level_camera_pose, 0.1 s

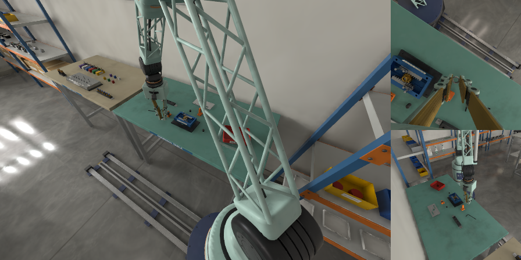R -218 626 692, 0 100 1, -99 0 12, 22. Base. Head -21 48. Camera 686, 0 74 67, 100 0 0
R446656423500600501401500512022 B500500500 E500500

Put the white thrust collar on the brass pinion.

R457651423500600500401500512018
